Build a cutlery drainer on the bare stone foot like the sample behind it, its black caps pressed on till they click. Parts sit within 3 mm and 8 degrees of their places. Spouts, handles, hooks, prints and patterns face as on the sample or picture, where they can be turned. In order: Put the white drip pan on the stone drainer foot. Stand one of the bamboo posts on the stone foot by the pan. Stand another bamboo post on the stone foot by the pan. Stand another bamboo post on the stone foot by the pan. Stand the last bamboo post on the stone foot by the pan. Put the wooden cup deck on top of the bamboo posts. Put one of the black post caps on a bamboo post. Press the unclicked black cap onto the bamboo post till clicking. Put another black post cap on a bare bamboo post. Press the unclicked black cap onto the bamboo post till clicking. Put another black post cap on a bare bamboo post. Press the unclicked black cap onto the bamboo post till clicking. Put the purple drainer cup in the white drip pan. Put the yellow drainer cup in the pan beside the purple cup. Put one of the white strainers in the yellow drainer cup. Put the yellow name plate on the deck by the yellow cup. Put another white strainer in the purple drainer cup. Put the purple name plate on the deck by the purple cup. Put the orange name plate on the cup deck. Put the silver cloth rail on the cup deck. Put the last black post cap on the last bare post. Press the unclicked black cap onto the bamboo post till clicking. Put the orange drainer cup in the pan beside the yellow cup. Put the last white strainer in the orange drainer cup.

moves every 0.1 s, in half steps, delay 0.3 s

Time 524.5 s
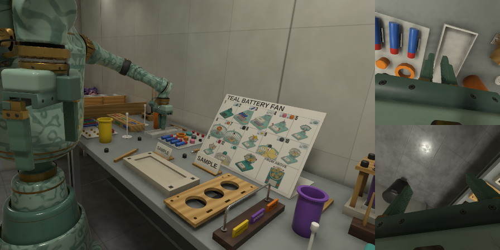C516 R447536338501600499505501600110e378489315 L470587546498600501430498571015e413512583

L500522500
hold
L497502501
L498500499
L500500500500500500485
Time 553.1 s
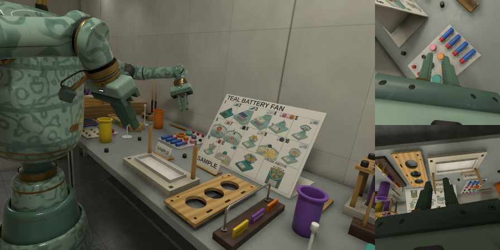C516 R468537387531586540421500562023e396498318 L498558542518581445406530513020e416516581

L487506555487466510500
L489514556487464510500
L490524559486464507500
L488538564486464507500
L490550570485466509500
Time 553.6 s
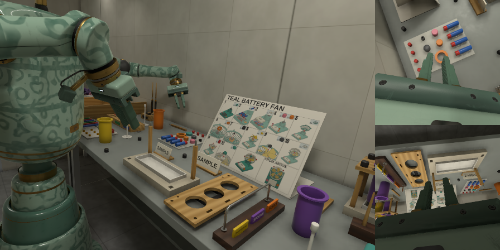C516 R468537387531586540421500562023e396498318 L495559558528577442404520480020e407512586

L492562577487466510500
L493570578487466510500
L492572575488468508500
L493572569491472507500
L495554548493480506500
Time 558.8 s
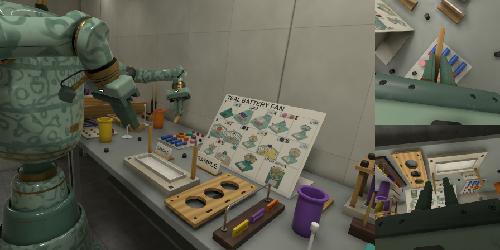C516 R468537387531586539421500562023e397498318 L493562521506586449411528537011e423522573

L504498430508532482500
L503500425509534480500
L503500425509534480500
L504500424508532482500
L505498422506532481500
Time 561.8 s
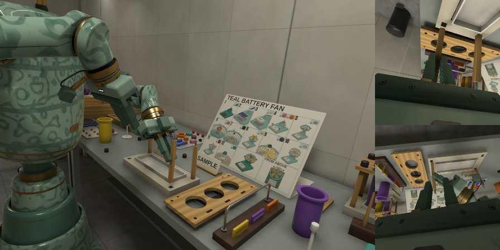C516 R468537387531586539421500562023e397498318 L492571409547573450573500568011e445538504

hold
hold
L499504502
L499512502501500503500
L499516502
L497516501
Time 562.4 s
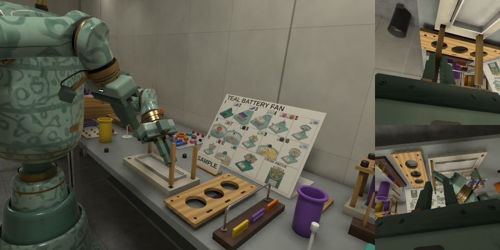C516 R468537387531586539421500562023e397498318 L493572409547573450574500568011e445539505

L497520501
L497526501502500501500
L499530502
L499528502503500503500
L499522502
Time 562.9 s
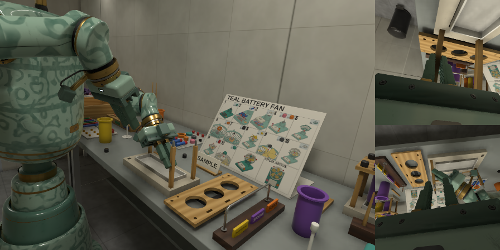C516 R468537387531586539421500562023e397498318 L492576409547573449574500567011e444540505

hold
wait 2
L499504502
L499500502502500501513
hold
hold
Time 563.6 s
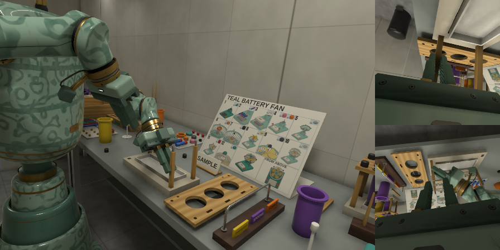C516 R468537387531586539421500562023e397498318 L493579409546573449574500567011e443541504

hold
L497496501
L492488508
L487478514
L483458519
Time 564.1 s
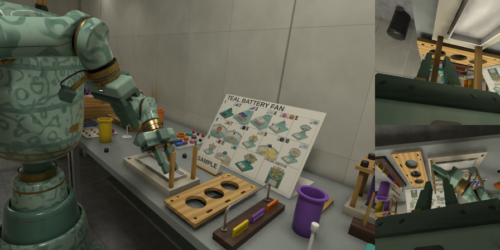C516 R468537387531586539421500562023e397498318 L492579409546573450574499567024e443541504

L484440517
L493416506
L504400495
L510400487501500503500
L513408486e530446476
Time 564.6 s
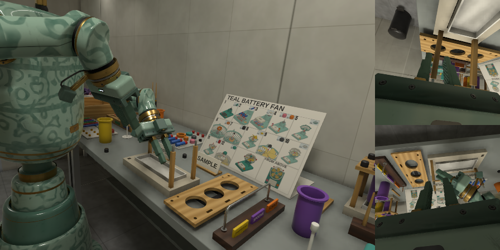C516 R468537387531586540421500562023e397498318 L489568413546573450574500567024e446538508

L512432488
L508458490
L505480493
hold
hold
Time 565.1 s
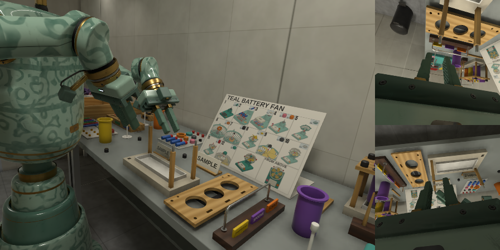C516 R468537387531586539421500562023e397498318 L492545409545574450574500568024e452528503

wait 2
R500502500e498492499 L499502502e497496503
Re497484501 Le492490503
Re495480502 Le488484503
Re495478502 Le484480502
Re495476502 L500502500e484476502
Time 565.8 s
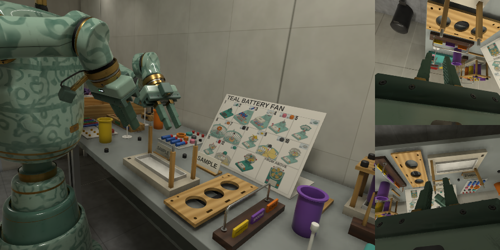C516 R468537387531586539421500562023e396497318 L493545409546574450574500568024e451526502

R497500501e495472502 Le484474502
Re497472503 Le482474501
Re496474505 L500498500e482472501
Re497476503 Le485474500
Re497480503 L498498499e489478500
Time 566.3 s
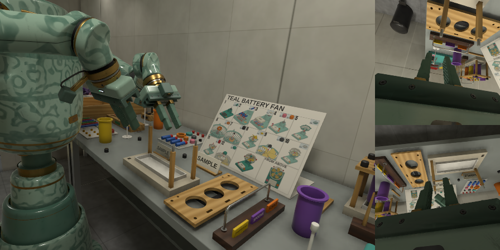C516 R468537387531586540421500562023e395490319 L493545409546574450574500568024e447520503

R500498500e499484502 Le491484501
L499496502
L499496502
hold
L500498500
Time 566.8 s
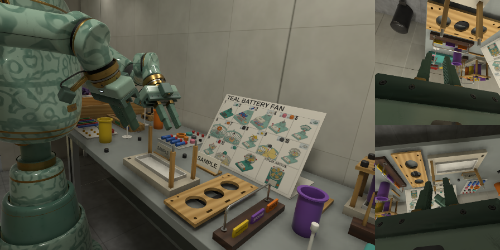C516 R468537387531586540421500562023e395485319 L493545409545574450574500568024e444515503

hold
hold
B500499501
B501495507
B503489517
B506481529
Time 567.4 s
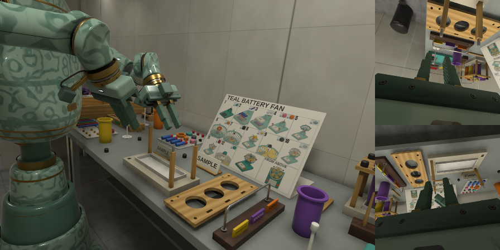C516 R468537387531586540421500562023e395485319 L493545409546574450574500568024e444515503

B508473540
R501500498 B510466551
B513460560
B515455567
B516451574
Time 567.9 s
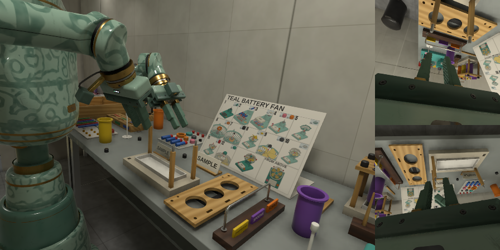C516 R478537388527586543415500552023e413485313 L500545413551574456565500576024e441515501

B517449578
B518447580
B517448579
B517448578
B517450575
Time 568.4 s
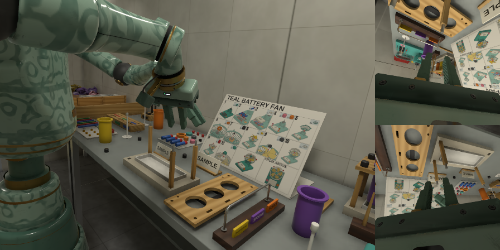C516 R501537396514586548404500527023e459485306 L515545426561574471542500591024e435515494

B516453571
B513458564
B511464555
B509470546
B507476535
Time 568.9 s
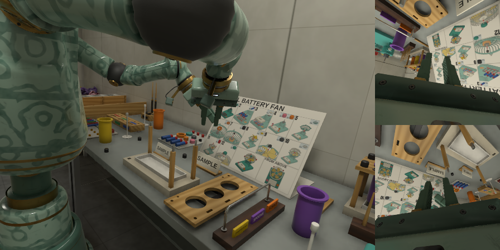C516 R521537409500586550400500501023e504485311 L527545442566574489517500599024e430515486

B505484524
B502492512
hold
hold
hold
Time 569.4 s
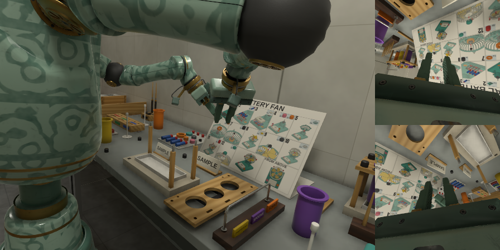C516 R528537416494586550401500489023e522485317 L530545450567574496505500600024e429515483

hold
hold
hold
R501498498499496497497 L493490506
R507498499496490494500 L488478512
